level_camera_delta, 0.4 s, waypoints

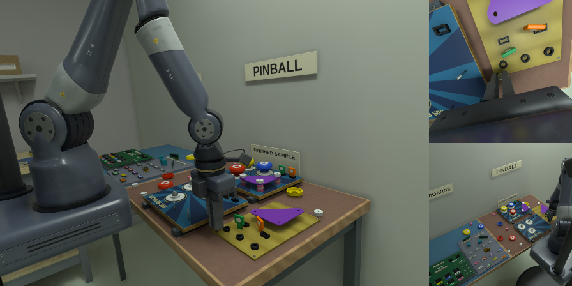R -22 299 540, 0 100 0, 58 0 -81, 10. Base. Camera 312, -2 21 98, 100 9 0

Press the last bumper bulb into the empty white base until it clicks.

R493473510500501501490 B500500500
